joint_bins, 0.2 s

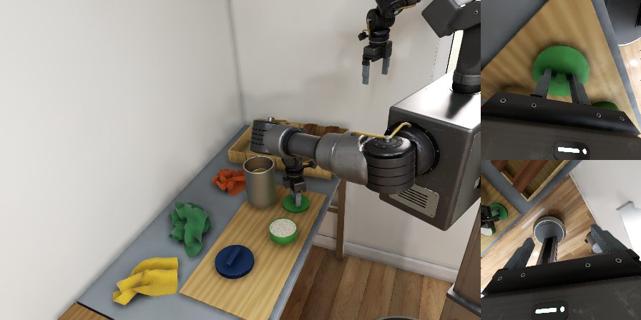R joints 139 36 -126 108 -75 35 154, 484 -309 426, 0 0 -100, 0 -100 0, 110. L joints 82 6 -117 77 -61 -2 48, 530 88 34, 0 0 -100, -91 42 0, 36. Torso joints 866. Base. Camera -265 858 961, 70 -47 -54, -62 -78 -12

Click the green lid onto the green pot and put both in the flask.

128 128 128 128 128 128 128 255 128 128 128 128 128 128 128 1 128 128 128 128
